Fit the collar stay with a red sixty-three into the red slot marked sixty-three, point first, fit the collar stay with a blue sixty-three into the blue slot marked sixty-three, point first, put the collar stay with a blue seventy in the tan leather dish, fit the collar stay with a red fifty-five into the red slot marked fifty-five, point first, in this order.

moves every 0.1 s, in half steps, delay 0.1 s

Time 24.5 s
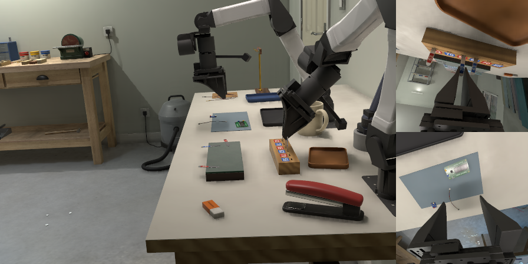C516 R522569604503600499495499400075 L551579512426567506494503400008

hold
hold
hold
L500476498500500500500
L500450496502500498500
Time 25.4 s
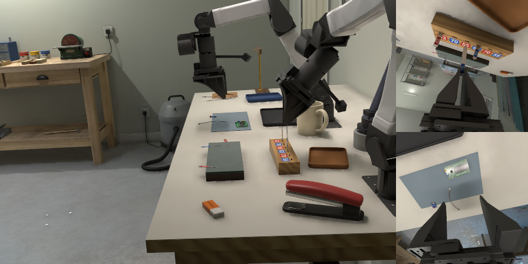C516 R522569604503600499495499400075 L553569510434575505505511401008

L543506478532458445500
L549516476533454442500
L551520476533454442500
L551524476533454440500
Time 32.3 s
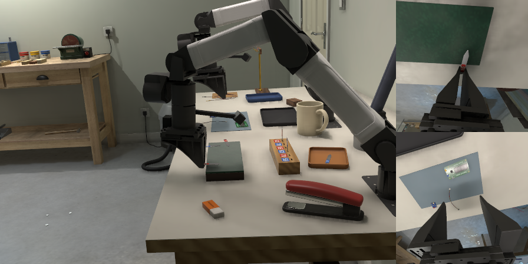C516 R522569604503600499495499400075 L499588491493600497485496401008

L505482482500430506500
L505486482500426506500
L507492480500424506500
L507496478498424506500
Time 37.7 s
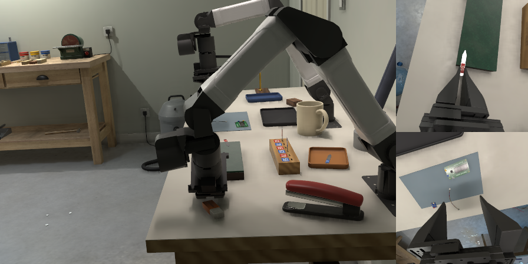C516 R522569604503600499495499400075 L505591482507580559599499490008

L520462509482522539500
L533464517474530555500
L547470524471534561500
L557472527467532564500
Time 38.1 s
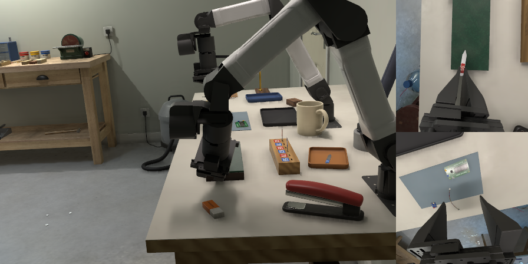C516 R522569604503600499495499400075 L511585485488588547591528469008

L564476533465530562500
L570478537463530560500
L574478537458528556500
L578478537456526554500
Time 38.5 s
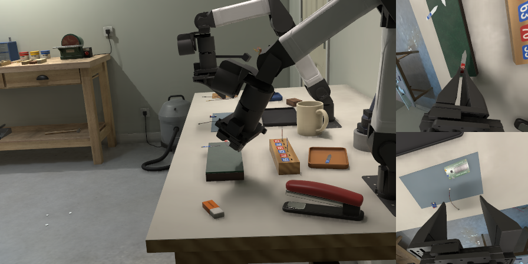C516 R522569604503600499495499400075 L524579493459586530565550442008

L580478538452526550500
L580480540450526544500
L574480543448528540500
L574480543446530538500
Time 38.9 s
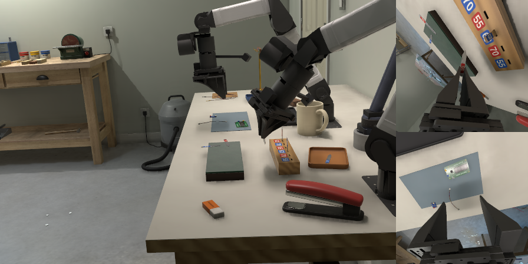C516 R522569604503600499495499400075 L541575503435575511531539413008

L570480543443534535500
L560482541447534530500
L548492536453532524500
L533500525461528520500
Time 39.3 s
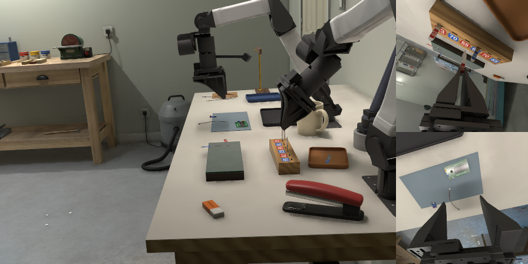C516 R522569604503600499495499400075 L553572511423563503504510401008

L517506515469522513500
L504510508478516509500
L500508504488510505500
L498502502
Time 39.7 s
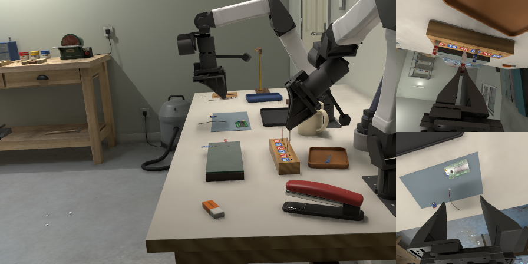C516 R522569604503600499495499400075 L554574512420560503494497400008

hold
hold
L494506498498500502500
L490510496
L492512496
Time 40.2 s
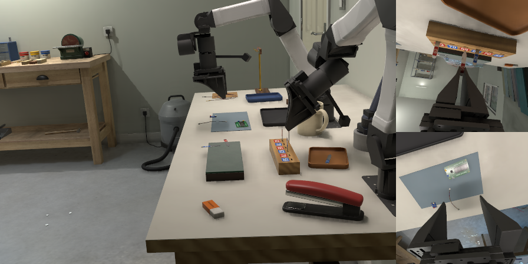C516 R522569604503600499495499400075 L553575512419559503494497400008

L494514498
L496516500500500498500
L498514500
L496512500
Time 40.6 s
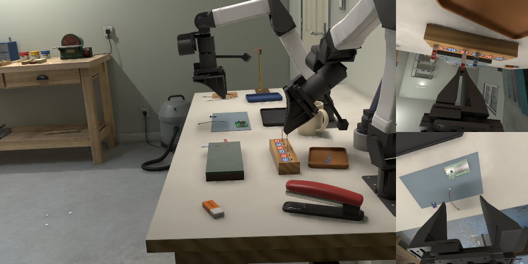C516 R522569604503600499495499400075 L552577512420560503494497400008

L496512500
L494516498
L496518496
L498512496
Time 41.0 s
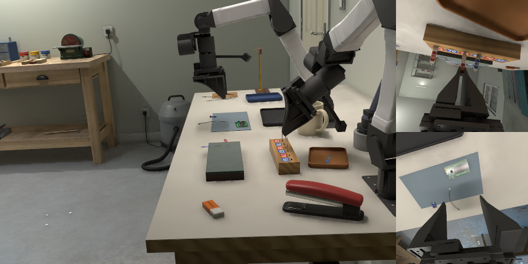C516 R522569604503600499495499400075 L551578512420560503494497400008

hold
hold
L502510502
L506518504502502500500
L504522502
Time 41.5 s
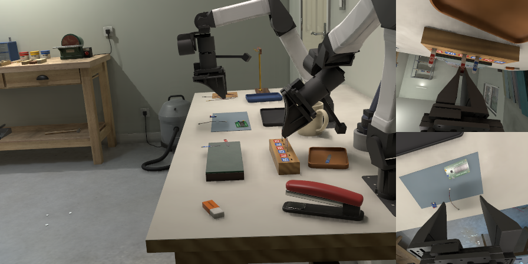C516 R522569604503600499495499400075 L552580512420560504493497400008

L504520500
L502514502
L502510500500500500514
L502508500
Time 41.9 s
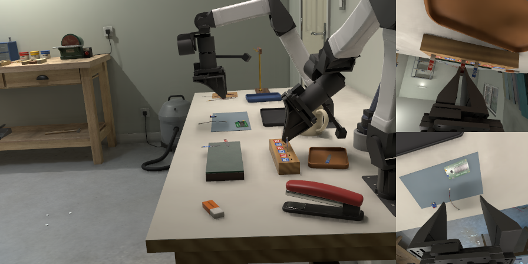C516 R522569604503600499495499400075 L552582512420559504493498400008

hold
hold
hold
hold
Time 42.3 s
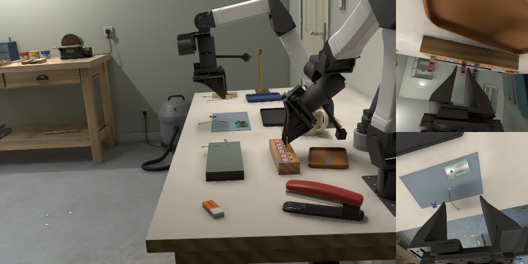C516 R522569604503600499495499400075 L552583512420559504493498400022

L518488501500500502500
L534468500502500502500
L542444500504500502500
L538428498
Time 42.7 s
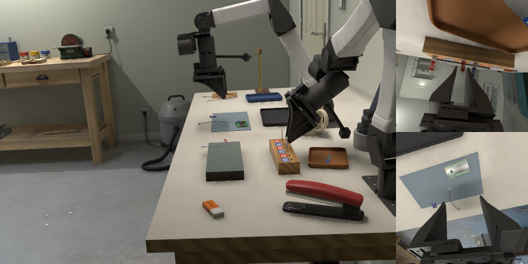C516 R522569604503600499495499400075 L556579512420559505493498400022

L530424499504500502500
L522428497
L514440497
L508454498
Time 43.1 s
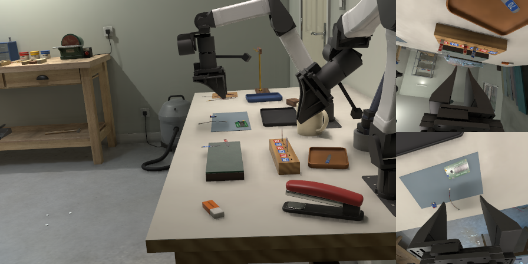C516 R522569604503600499495499400075 L562566512419559506493499400022

L502472498
L500486500
hold
hold
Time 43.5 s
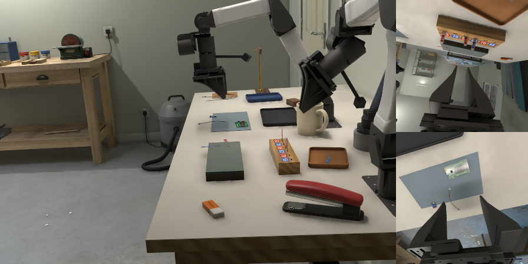C516 R522569604503600499495499400075 L563562512419559506493499400022

hold
hold
hold
hold
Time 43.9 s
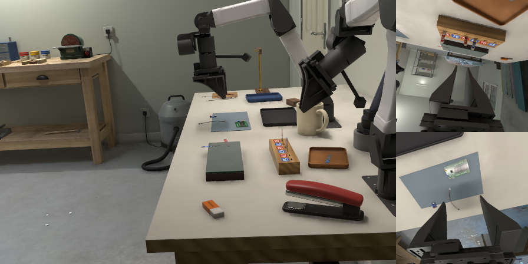C516 R522569604503600499495499400075 L563562512419559506493499400022

hold
hold
hold
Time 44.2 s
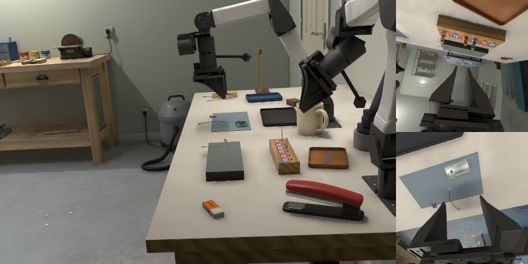C516 R522569604503600499495499400075 L563562512419559506493499400022

hold
hold
hold
hold
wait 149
done
